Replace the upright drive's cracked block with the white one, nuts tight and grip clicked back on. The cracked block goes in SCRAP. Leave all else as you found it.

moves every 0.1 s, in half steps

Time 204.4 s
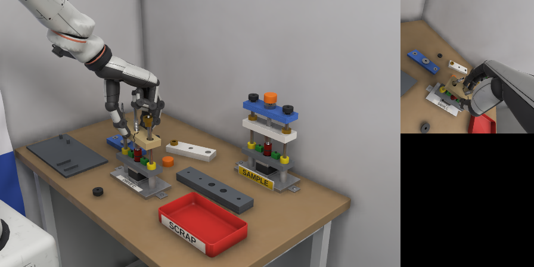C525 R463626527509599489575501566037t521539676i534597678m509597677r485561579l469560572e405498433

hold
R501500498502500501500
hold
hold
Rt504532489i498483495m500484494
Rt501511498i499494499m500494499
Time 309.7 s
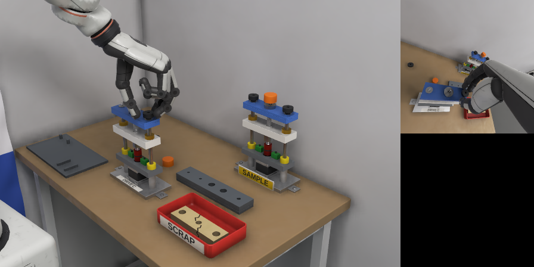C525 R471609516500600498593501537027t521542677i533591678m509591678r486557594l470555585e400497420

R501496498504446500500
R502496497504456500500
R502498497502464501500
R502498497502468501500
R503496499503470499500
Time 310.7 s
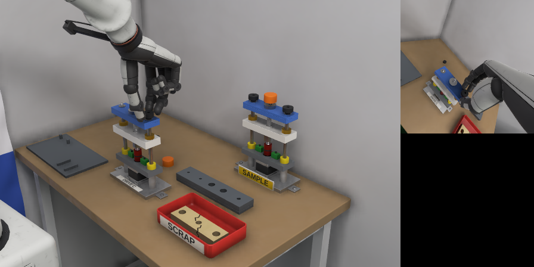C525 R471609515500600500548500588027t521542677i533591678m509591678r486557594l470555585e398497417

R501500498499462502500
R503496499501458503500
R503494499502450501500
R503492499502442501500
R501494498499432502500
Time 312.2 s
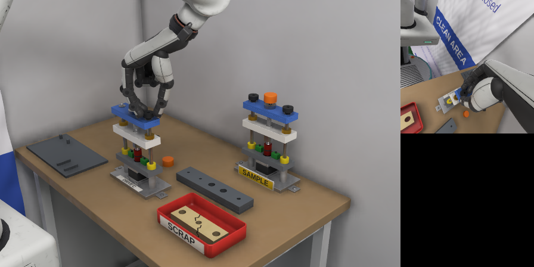C525 R472609516500600501404500527019t521546677i534587679m509586678r486557594l470555585e433509449

R500502496t502519494i498490496m500493497r500500496l501500496
Rt502522493i498488496m500491497r500500496
Rt502515495i499491497m500495498r500500496l501501496
R499500497500504500500t503517495i498489497m499494498r500500496l501501496
R497500496500528500500t503519494i498488497m499493497r500500496
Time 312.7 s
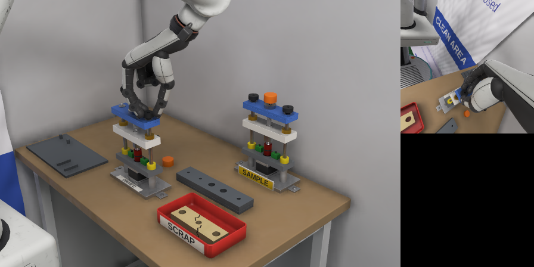C525 R473609516500600500404500528015t521549676i534586678m509585677r486557588l470556579e434509449

R498500495500558500500t503522493i497487496m500492497r500501496l500501497
R497500494501584498500t504522493m500493497r500501496l500501497
R496502495501602498500t506521493r500501496l500501497
R496502495501606498500r500501496l500501497
R496502495504600497500
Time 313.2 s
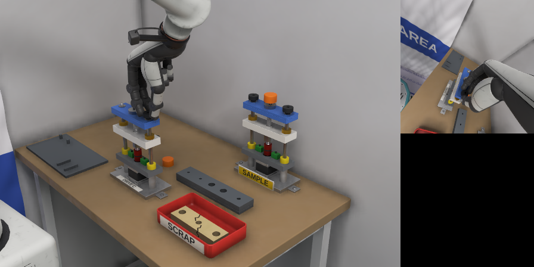C525 R472609516499600498450501587014t519549676i534585678m508584676r486558582l470558574e420500435

R495500497504592497500r499502498l500501498
R495500497502580497500
R497500498502572497500
R497500498502562497500r500502499l500501500
R497500498499552497500
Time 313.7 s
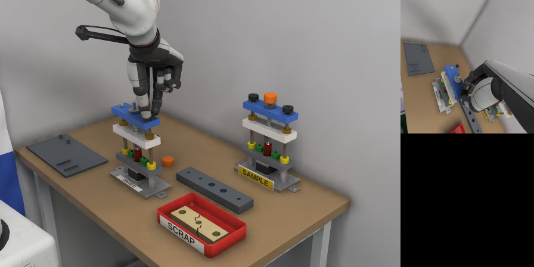C525 R472609515499600500521500598014t520550676i534585678m508584676r486560580l469559572e403497422

R496500500499544497500
R497500501499538497500
R497500501501534498500
R497500501501530498500
R497500501501530498500
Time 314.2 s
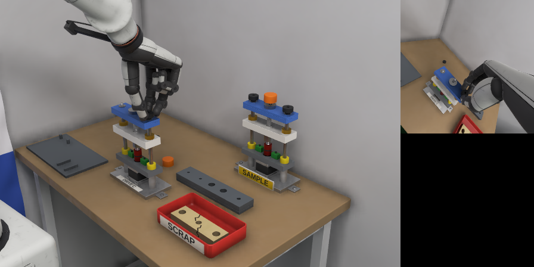C525 R472609515500600500554500584014t520550676i534585678m508584676r486561580l469560572e398497417

R497500501498530499500
R497500501498528499500
R497500501500530500500
R497500501500532500500
R497500501498534499500
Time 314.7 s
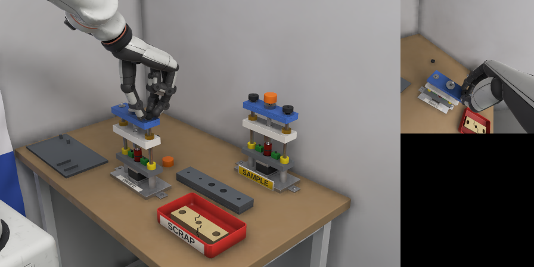C525 R471609516499600500576500565013t520550676i534585678m508584677r486561580l469560572e397497416

R497500501498540499500
R497500501498548499500
R496500503498562499500
R498500503498576499500
R498500503498586499500
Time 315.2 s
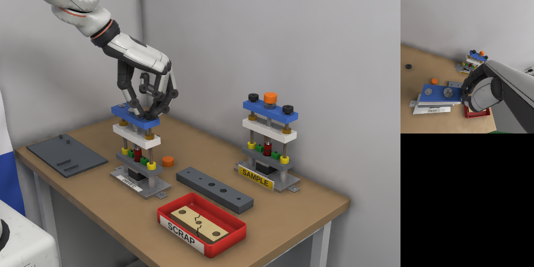C525 R471609516499600500598501519013t520550675i534585678m508585677r486561580l469560572e401497422

R500500504498594499500
R501500503498598499500
R501500503498604499500t506520493i498487496
R503500504497608501500
R503500502497608501500
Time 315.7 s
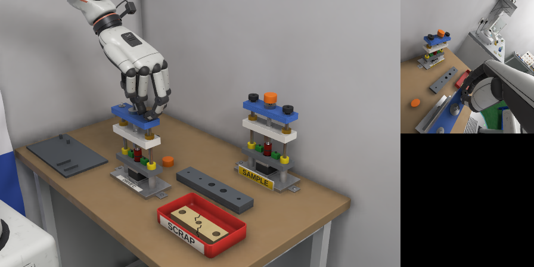C525 R471609517501600501573500432013t521550675i534585678m508585677r486561580l469560572e410502447

R503500502497608501500
R504500500499610502500
R503500499499610502500
R504500497499610502500
R502500497501612503500
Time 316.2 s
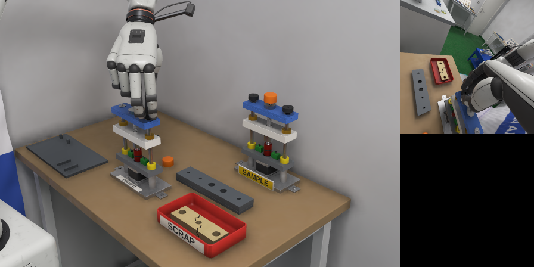C525 R472609517501600499481500402013t520551675i535584678m508586677r486561580l469560572e425514465

R502500497502612501500i496487495m500490496
R500500496502608501500
R497500496501608503500
R498500499503596504500t511519494i497488496m500487495
R497500501503562502500
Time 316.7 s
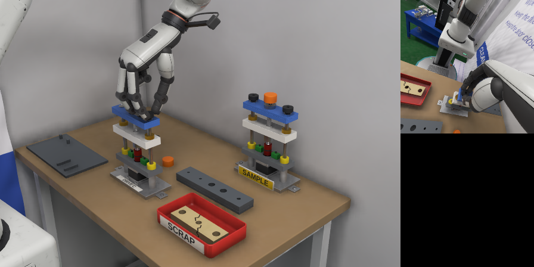C525 R473609516501600498411500454013t517551675i534583678m509587678r486561580l469560572e436516461

R497498501503530502500
R496500503502512501500
Rt513520493
Rt504518494m498486494
hold
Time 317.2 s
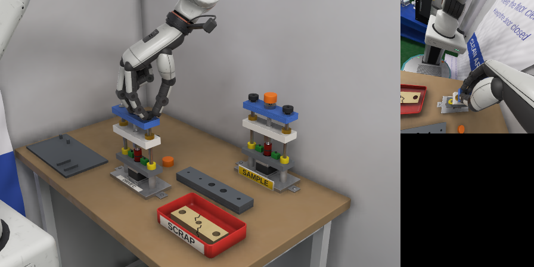C525 R473609516500600499404500473011t527553675i534583678m509588678r486561580l469560572e436515458

Rt500511497i498493497m499490496
R497498505t500502499i500498499m501498499
R497496505t500499500i500501500m501501500
Rt500499500i500501500m501501500
Rt500498500i499502500m500502500
Rt500498500i500502500m500503500
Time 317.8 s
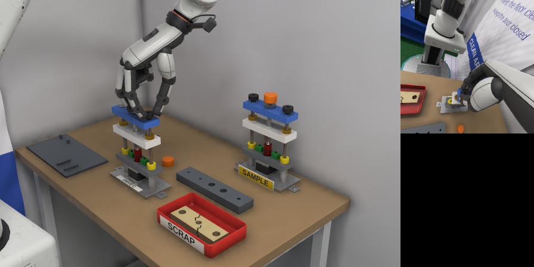C525 R473609516500600499403500474017t527550675i534586678m510590678r486561580l469560572e436515459

R498498499t500497500i500502500m500503500
Rm500501500
R499492497t499496500i499504499m500501500r500499501l500499501
R499474497t497494501i499505500m500502500r500496504l501497504
R499456502502496501500t496494501r500497509l502496506
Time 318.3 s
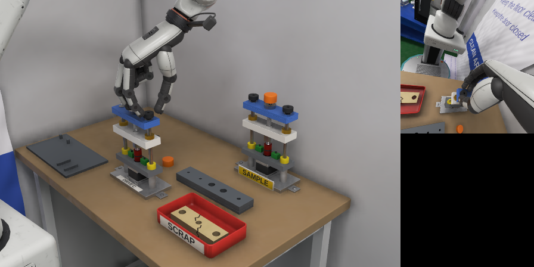C525 R473607517500600499403500474026t526545676i534591678m510593678r486559581l468558574e436514458

R499446511502484501500t496495501m499501500r500500507l501499506
R499450522500466500500i500501500r500499504l501499504
R495472538498446499500t498498500r500500503l500500502
R493492549498432499500r500500503l500500502
R492506555498424499500r500500503l500500502
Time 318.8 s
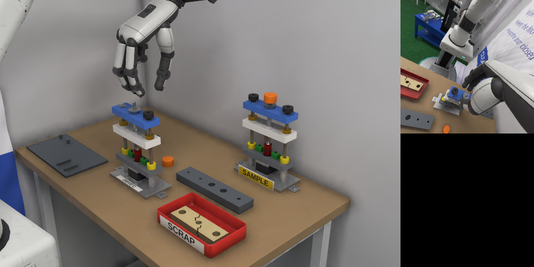C525 R472597524499600501420500440033t522540676i534593678m509594678r486558590l469556580e435519466

R494510556498420499500r500500503l500500502
R494512561498414499500r500500503l501500502
R495510563499410497500r500500502l501500502
R492510564501410498500l501500502
R494510565501408498500l500499502
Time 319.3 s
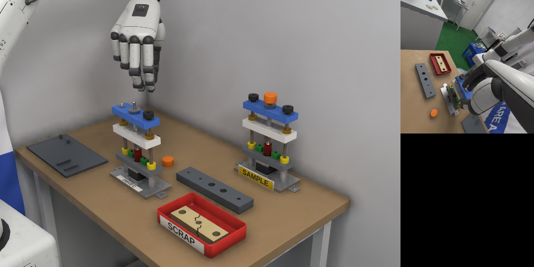C525 R471600541499600500487500401033t522539676i534593678m509594678r486558593l470556584e428528481

R494508565501408498500
R494508565501410498500
R494510565501408498500
R495512566504408497500
R494514565505408498500
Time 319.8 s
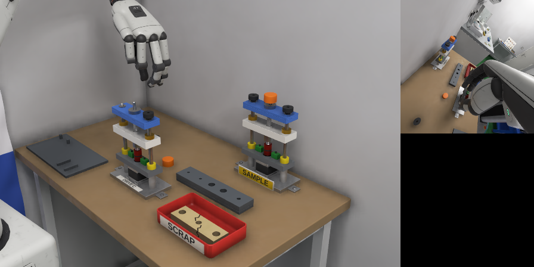C525 R469603557499600498559499420033t522539676i534593678m509594678r486558593l469555585e417525482

R494518565504406500500
R494526565503408499500
R494538565505410498500
R491552561507412499500
R491566557506414501500
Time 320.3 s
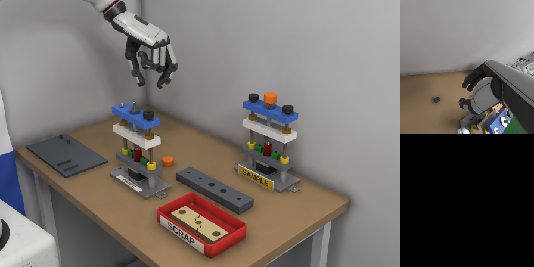C525 R468613576500600498600500500033t522539676i534594678m509594678r486558593l469555585e413519476

R492588551504424500500
R495608543504438500500
R497614526506460501500
R499606511506478501500
R496582503
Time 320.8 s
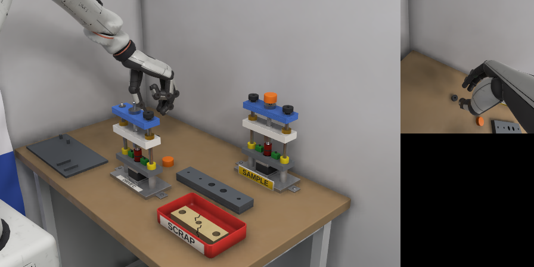C525 R467640586500600498588501547033t522539676i534594678m509594678r486558593l469555585e417524481

R498554499504498500500
R499526497
hold
hold
hold
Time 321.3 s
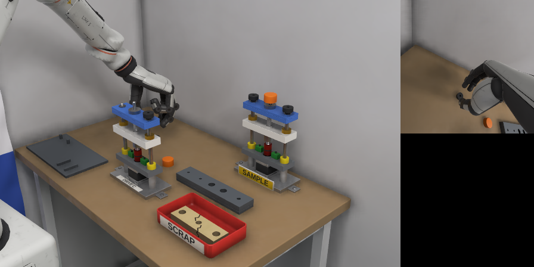C525 R467648587500600500588500548033t522539676i534594678m509594678r486558593l469555585e417526483

hold
hold
R502498497
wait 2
R501500498
R502512497
R503528495
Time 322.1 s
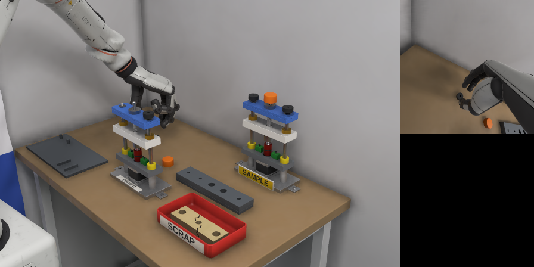C525 R468649586500600500588500548033t522539676i534594678m509594678r486558593l469555585e418527483

R503540495
R502542497
R502532497
R501520498
hold
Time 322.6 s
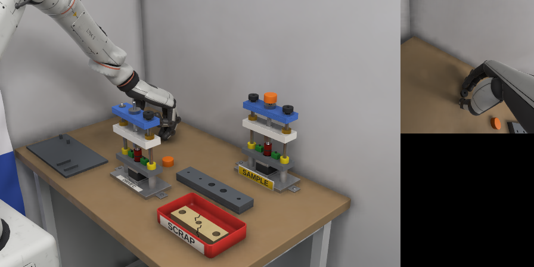C525 R468658586500600500588500548033t522539676i534594678m509594678r486558593l469555585e419531487

R499500497
hold
Rt500502500i500498500m500497500
Rt500507500i500492500m500491500
Rt500511500i500488500m500488500
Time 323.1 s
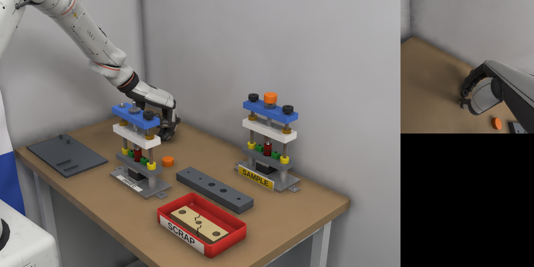C525 R468658586500600500588500548028t522542676i534591678m509591678r486558593l469555585e419531487

Rt499510500i500489500m500493500
Rt500501500i500498500m500494500
Rt500507497i499497498m500496497r500500499l501501498
Rt502516494i498493496m500492495r500500496l501501496
Rt502525491i498489496m499490494
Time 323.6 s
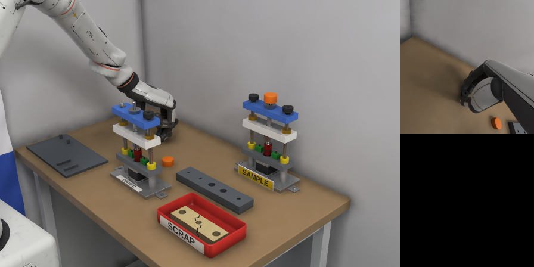C525 R468659586500600500588500548015t522547676i534584678m509583677r486558592l470556583e419531487

Rt502519494i498491497m500491496r500500496l501501496
R501486498r500500496l501501496
R501474498r500500496
R501466498t501520494i498490497m499490496r499501496l500501497
R499470497t501520493r499501496l500501497
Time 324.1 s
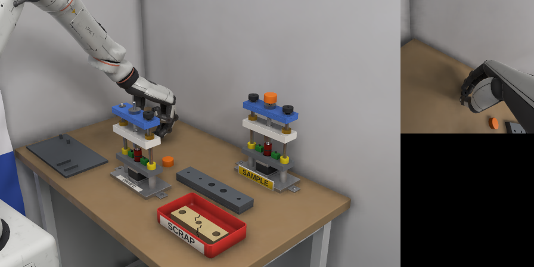C525 R468655586500600500588500548014t522548676i533584677m509583677r486558586l470557578e418529485

R499480497t501521493r499501496l500501497
Ri498489496r500501496l500501497
hold
Rr500502498l500501498
R501494498500498500500
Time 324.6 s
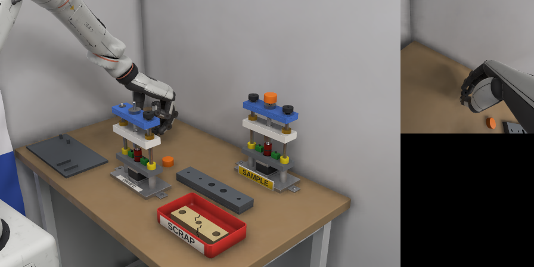C525 R468652586500600500588500548014t522549676i534584678m508583677r486559581l469559573e418528485

R500478496500488500500
R499458490500474500500r499502499
R496438486502462501500
R497430485502454501500
R499432486502456501500
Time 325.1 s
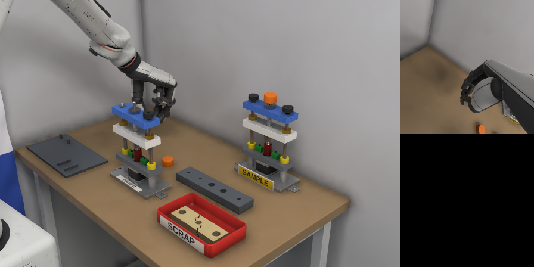C525 R467643584500600500575500566014t522549676i534584678m508583677r485561580l469560572e419520476

R498440487500462500500
R497448489499468502500
R498452492501470503500
R500454491501472503500
R499456490499472502500
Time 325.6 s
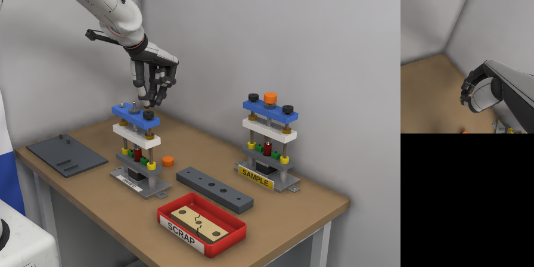C525 R467628582501600500548500588014t522549676i534584678m508583677r485561580l469560572e420513467

R497454489499470502500
R497450489501470503500
R497444489501466503500
R498438487501460503500
R496426486501452503500
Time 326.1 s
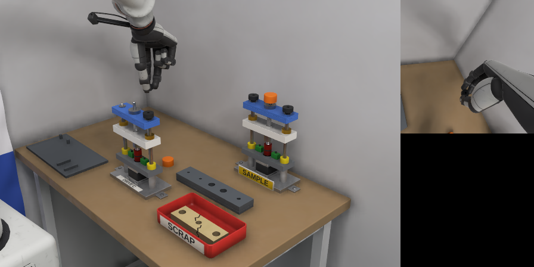C525 R466614579501600500518500598014t522549676i534584678m508583677r485561580l469560572e421510461

R495418484501446503500
R495406481501438503500
R493402476500434504500
R490410460498428503500t500520493
R485430441498426503500
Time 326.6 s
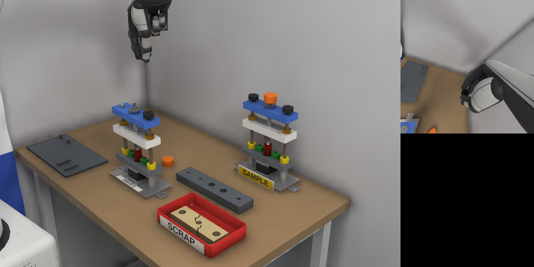C525 R464591573502600501460500592014t522549675i534584678m508583677r485561580l469560572e425510459

R477456421498424503500
R473480405497424505500
R471508399495424504500
R473530400494424503500
R473552409494424503500
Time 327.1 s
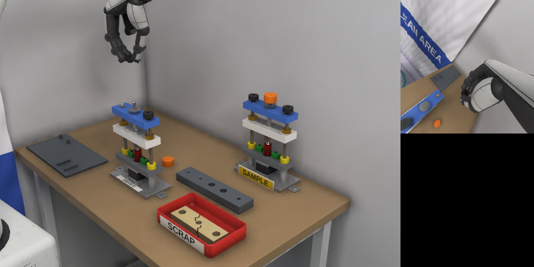C525 R458588549502600503410501544014t521549675i534584678m508583678r485561580l469560572e427510456

R476568423494430503500
R484566450494450503500
R490552472494474503500
R493530487495490502500
hold
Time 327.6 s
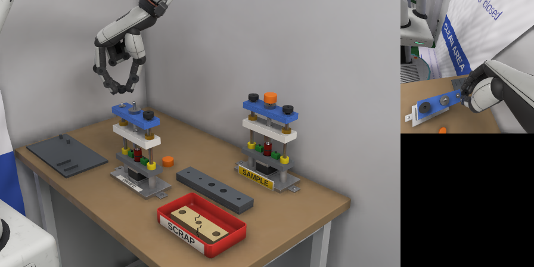C525 R454602538500600501400500507014t521549675i534584678m508583678r485561580l469560572e429512459

R499500497
hold
R500500496
R499512493
R501524489
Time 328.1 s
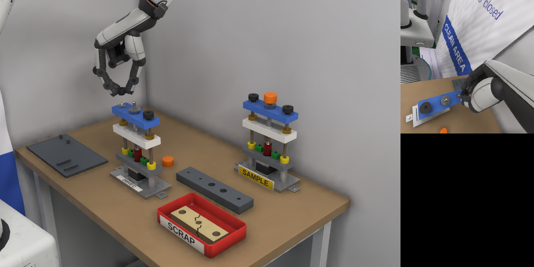C525 R454604537500600500400500507014t521549675i534584678m508583678r485561580l469560572e429512460

R503528490
R501522494
R499512497
hold
hold
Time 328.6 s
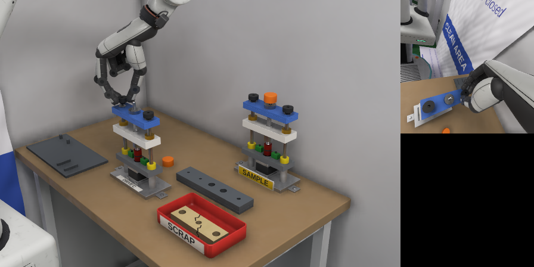C525 R454608536500600500400500507014t521549675i534584677m508583677r485561580l469560572e430513460

R498502499
R497502501
R496502500
R495502497
R497502494
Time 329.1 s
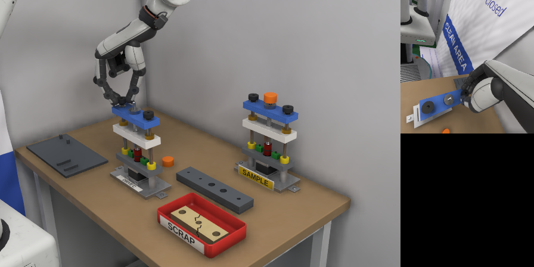C525 R454609537500600500400500507014t521548676i534584677m508583677r485561580l469560572e430513460

R500498491
R502496492
R504496493
R506496494
R506498497
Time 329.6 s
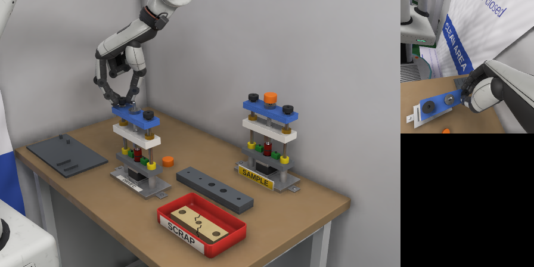C525 R454609536500600500400500507013t521549675i534584677m508584678r485561580l469560572e430513460

R505498498t502520494m500488495
R503496502
R501498503
R499498502
R499498497
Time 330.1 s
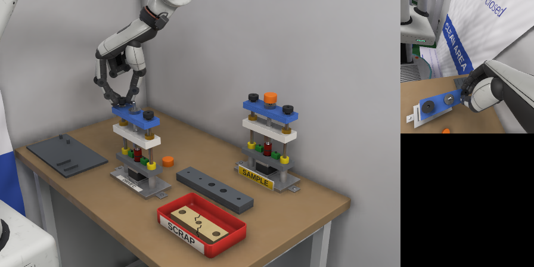C525 R454609537500600500400500507013t522549676i534585678m508584678r485561580l469560572e430513461

R500500496
hold
R502500497
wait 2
R502500497500530500500
R501498498500564500500
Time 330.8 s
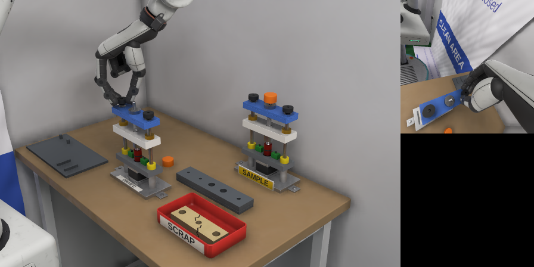C525 R454609537500600500401500515013t522549676i534584677m508584678r485561580l469560572e430512459

R499498497501588498500
R500498496501602498500
R500498496503604499500
R500498496504600497500
R497498496502590497500
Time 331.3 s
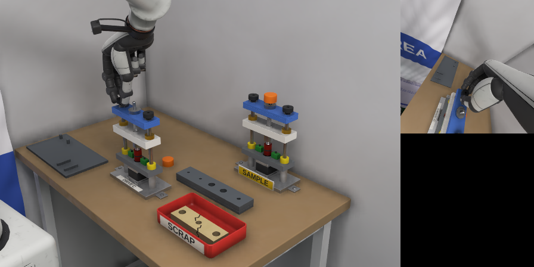C525 R454609536499600499457501590013t522549676i534584677m508583678r485561580l469560572e417501440

R497498496502580497500
R497498496504570497500
R499498497502562497500
R499498497502554497500
R499498497501544498500
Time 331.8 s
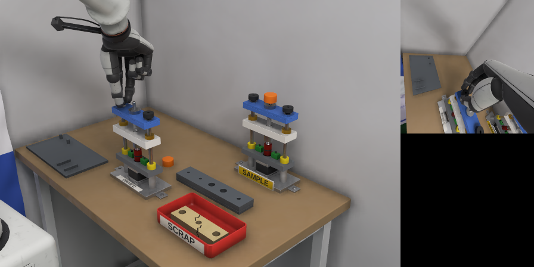C525 R454609536499600500511500599013t522549676i534584677m508583678r485561580l469560572e405497427

R499498497501538498500
R499498497499534497500
R498498499499532497500
R498498499500530500500
R498498499500530500500
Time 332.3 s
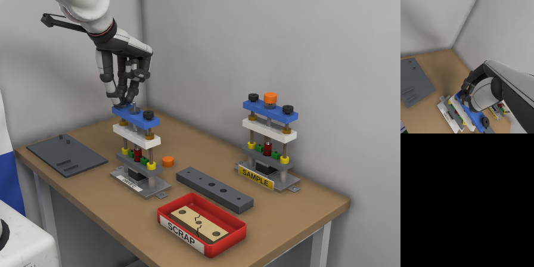C525 R453609536499600500545500589013t521549676i534584677m508584678r485561580l469560572e402497423

R498498499500530500500
R498498499498532499500
R498498499498534499500
R498498499500536500500
R498498499500544500500
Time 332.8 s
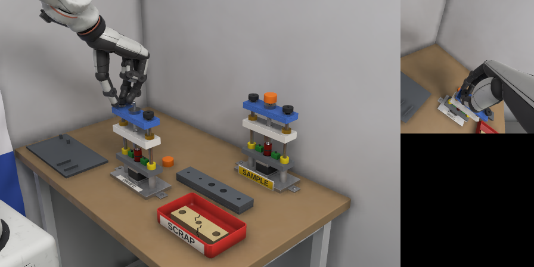C525 R453609536500600500570500571013t521549676i534584677m508584678r485561580l469560572e401497423

R498498499498550499500
R497498501498564499500
R497498501498578499500
R497498501498588499500
R499498502498596499500
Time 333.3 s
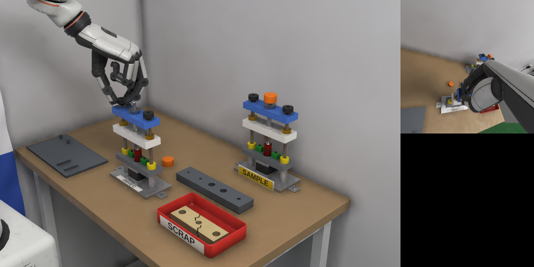C525 R453609537500600501599500510013t521549676i534584677m508584678r485561580l469560572e403498435

R499498502497600501500
R499498502497606501500
R501498503499610502500
R501498503499608502500
R502498501499610502500t504520493m500488494
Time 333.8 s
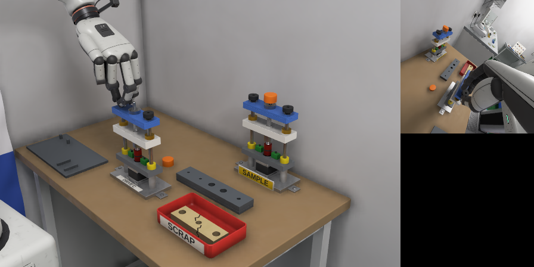C525 R453609537502600501563500422014t520549676i534584677m508584678r485561580l469560572e408508462

R502498501498610503500
R502498501500610504500
R503498499501610503500
R503498499501610503500
R503498499503608504500
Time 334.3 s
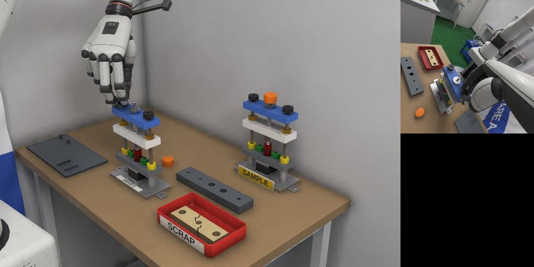C525 R454609537502600499466500406013t521550676i534584677m508584678r485561580l469560572e421522477

R504498497503608504500
R504498497503600504500
R504498497503586502500t502513496i498492498m500492497
R501496498505556503500t500503499i500498499m500498499
R501496498505528503500t500499500i500501500m500501500
